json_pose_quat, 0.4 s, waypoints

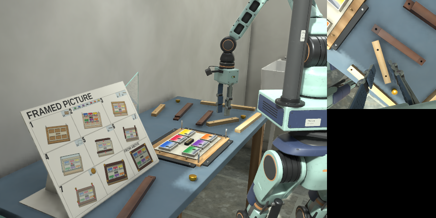R 349 210 65, -1 1 -100, 94 34 -1, 41. Base. Camera -1103 680 516, 95 -13 -29, -13 -99 2
{"arm": {"position": [0.349, 0.210, 0.065], "rotation": [0.010, -0.572, -0.820, -0.001], "gripper": 0.041}, "base": [0.000, 0.000, 0.000]}

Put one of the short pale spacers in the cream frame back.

{"arm": {"position": [0.350, 0.209, 0.026], "rotation": [0.005, -0.564, -0.826, -0.004]}}
